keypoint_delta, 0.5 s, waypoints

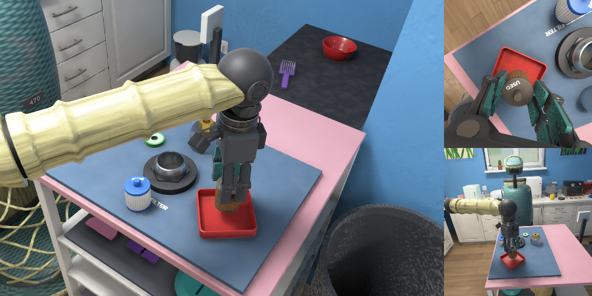R 61 566 542, 0 100 1, -22 -1 98, 47. Camera 1531, 5 66 75, 100 -8 0

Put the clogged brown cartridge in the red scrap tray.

R500512500498500509502500490
